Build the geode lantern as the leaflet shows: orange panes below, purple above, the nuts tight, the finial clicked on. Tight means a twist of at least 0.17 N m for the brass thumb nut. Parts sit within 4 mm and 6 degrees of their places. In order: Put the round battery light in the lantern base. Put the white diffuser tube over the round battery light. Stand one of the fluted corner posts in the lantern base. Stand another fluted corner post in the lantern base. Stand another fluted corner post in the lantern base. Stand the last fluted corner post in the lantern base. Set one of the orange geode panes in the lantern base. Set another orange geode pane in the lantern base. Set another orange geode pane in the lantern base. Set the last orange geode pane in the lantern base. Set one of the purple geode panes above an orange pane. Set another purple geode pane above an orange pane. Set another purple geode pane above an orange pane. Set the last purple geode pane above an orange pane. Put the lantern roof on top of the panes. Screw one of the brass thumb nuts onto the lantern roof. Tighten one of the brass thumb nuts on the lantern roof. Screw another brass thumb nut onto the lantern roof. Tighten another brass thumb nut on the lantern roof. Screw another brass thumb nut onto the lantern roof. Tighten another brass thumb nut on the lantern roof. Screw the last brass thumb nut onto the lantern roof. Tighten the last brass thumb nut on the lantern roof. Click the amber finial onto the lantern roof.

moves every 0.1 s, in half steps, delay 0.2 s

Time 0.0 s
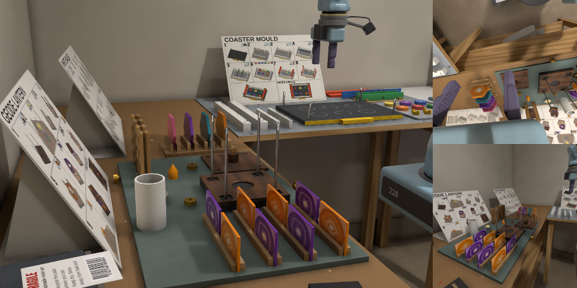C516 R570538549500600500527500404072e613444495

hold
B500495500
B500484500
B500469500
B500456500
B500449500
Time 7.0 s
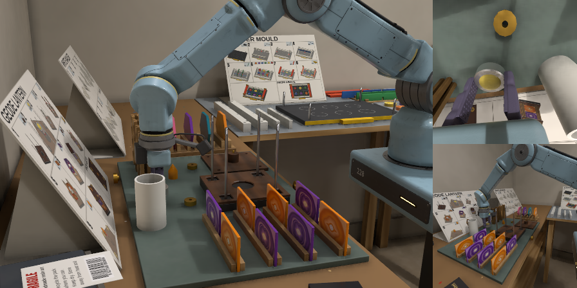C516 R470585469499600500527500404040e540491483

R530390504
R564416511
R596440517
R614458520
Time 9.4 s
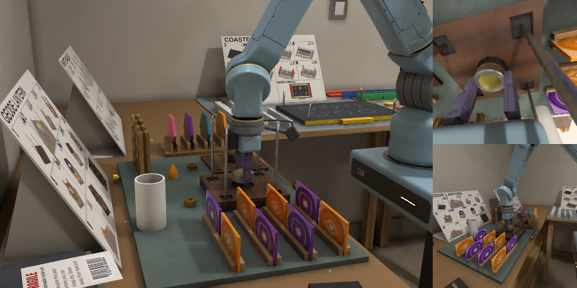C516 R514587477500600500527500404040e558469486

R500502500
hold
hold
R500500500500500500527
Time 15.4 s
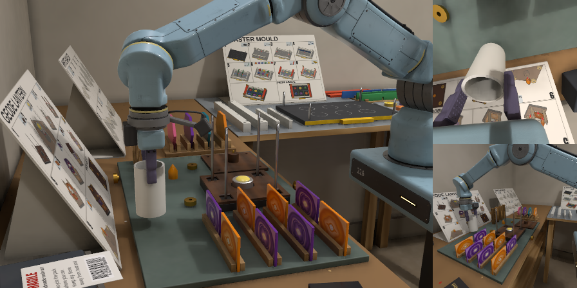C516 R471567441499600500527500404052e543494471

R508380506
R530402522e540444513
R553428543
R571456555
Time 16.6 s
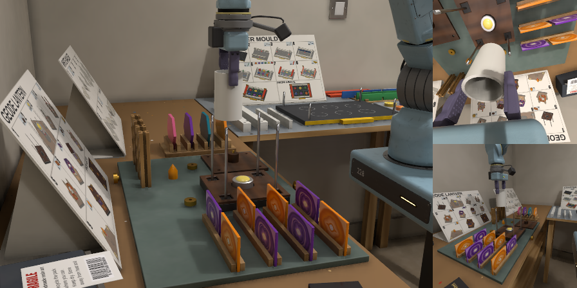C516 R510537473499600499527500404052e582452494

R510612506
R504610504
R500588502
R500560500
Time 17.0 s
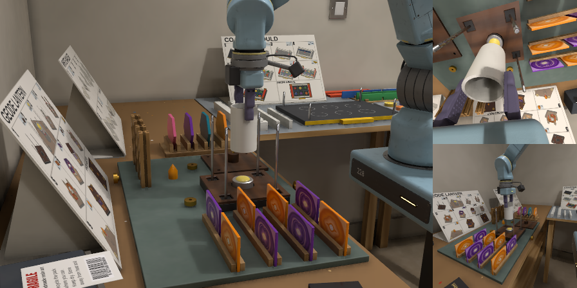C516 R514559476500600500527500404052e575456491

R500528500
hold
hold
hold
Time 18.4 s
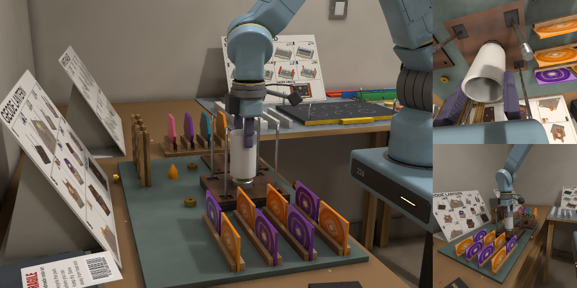C516 R514567476500600500527500404052e571459489

R500512500
R500510500
R500510500
R500510500
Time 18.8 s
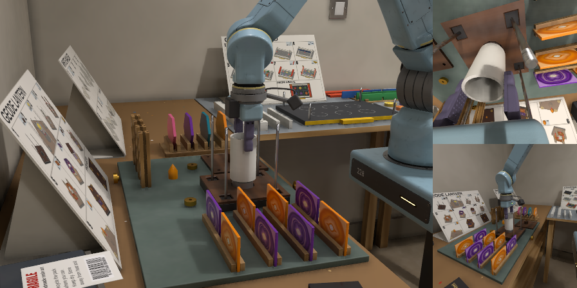C516 R514570476500600500527500404052e569460488

R500512500
R500512500
R500512500
hold
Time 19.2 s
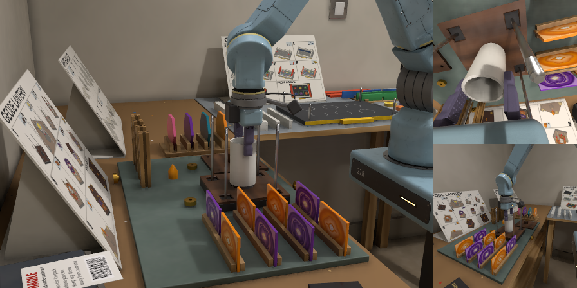C516 R514572475500600500527500404052e568461488

R500502500
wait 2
R500500500500500500514
R500500500500500500510
hold
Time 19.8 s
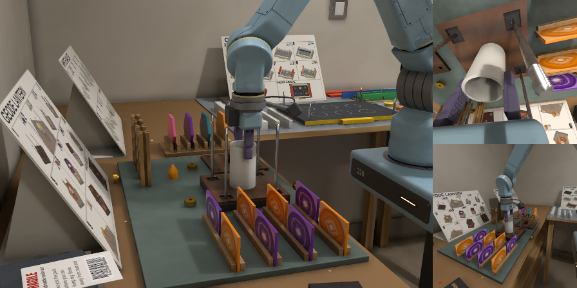C516 R514573475500600500527500404052e567462488

hold
hold
hold
R500474498
R500444498
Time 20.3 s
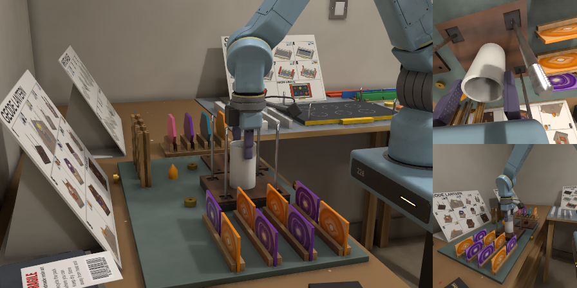C516 R514573475500600500527500404062e567462488

R498414500
R492402506
R472418526
R447450545
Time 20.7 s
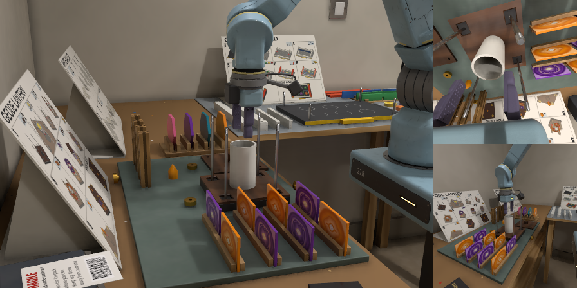C516 R513556476499600500527500404062e576456492

R421486565
R409508577500502500500
R403518585
R403518585e424548521
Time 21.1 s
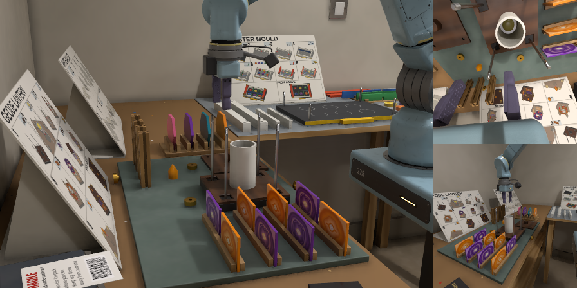C516 R498551489500600500526500404062e568459496

R405518583500502500500
R405518583
R405518585500502502500
R407518583
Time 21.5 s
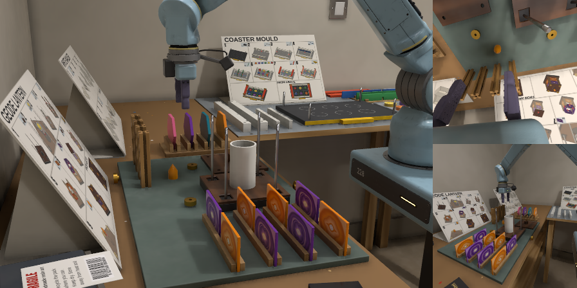C516 R476554507500600500525500403062e550471502

R409518579
R413518573500502500500
R429514559
R447512545
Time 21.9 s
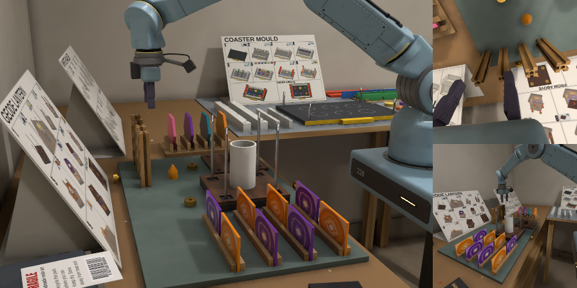C516 R456558524500600500524500403062e534488513

R470506526
R488502508
hold
hold
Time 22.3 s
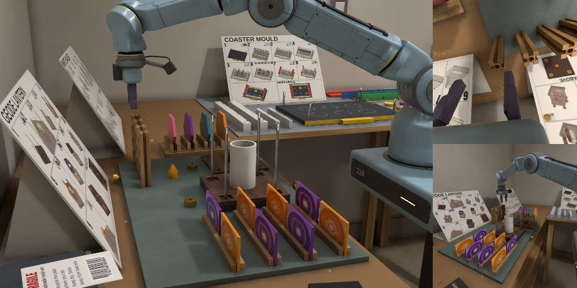C516 R449560530500600500524500403062e528499518

R506516498500498500471
R510530496500494500500
R508536496
R502534502500498500500
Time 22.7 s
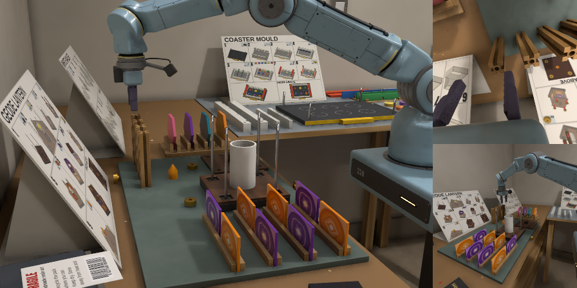C516 R450563530500600500526500403055e529498517

R500534504
R500530504
R500518502
hold
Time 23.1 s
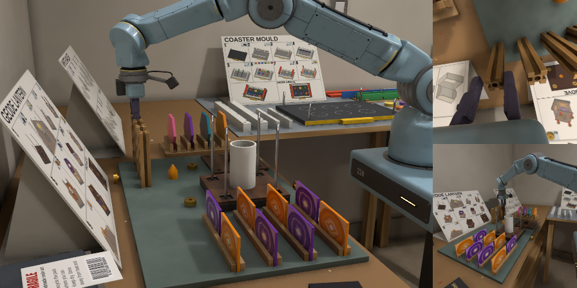C516 R450570530500600500527500404033e528500518

hold
R500500500500500500466
hold
hold
hold
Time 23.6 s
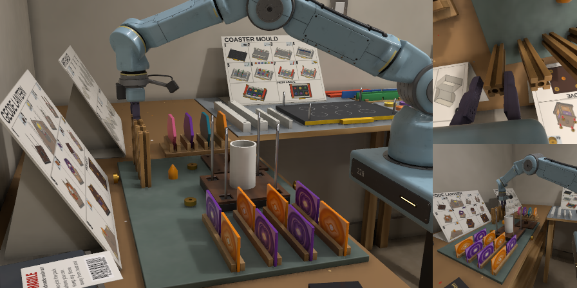C516 R450571530500600500527500404026e528500518

hold
hold
hold
hold
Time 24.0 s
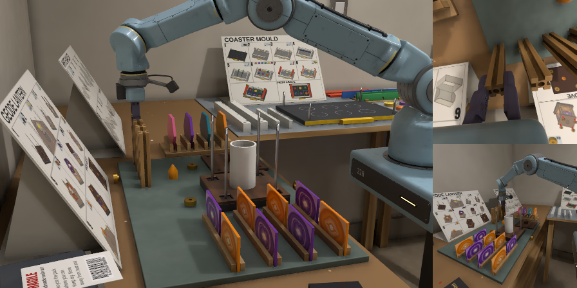C516 R450571531500600500527500404021e528500518

R500470500
R500436500
R502406500
R502390500
R506384492
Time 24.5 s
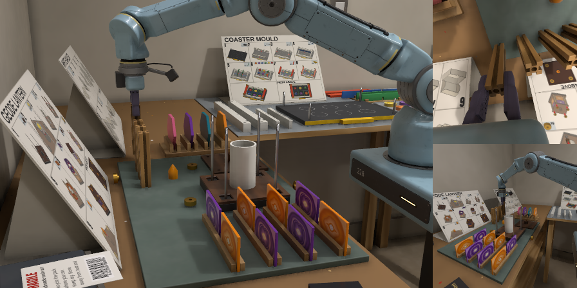C516 R450558530500600500527500404021e530496518

R514390480
R535418453
R557448429
R571466407
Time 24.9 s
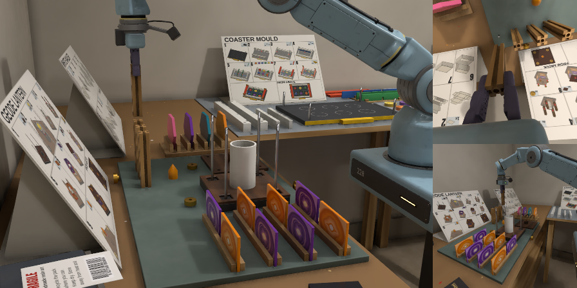C516 R454536526500600500527500404021e535487516

R578478399
R582484397e579430439
R582484399
R580484397
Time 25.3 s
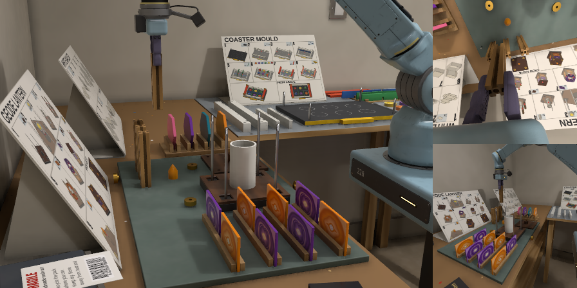C516 R471530504500600500527500404021e552469503

R580484397
R582482397
R580482399
R571486405
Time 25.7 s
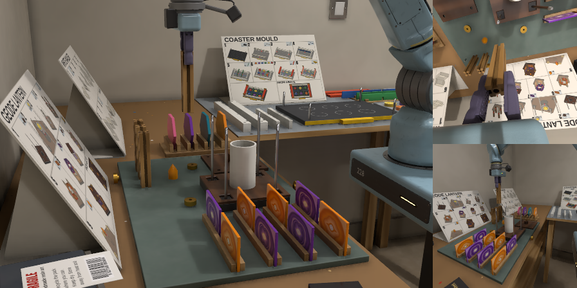C516 R489527482499600500527500404021e568459495

R561490419
R543504445
R522520472
R506520490
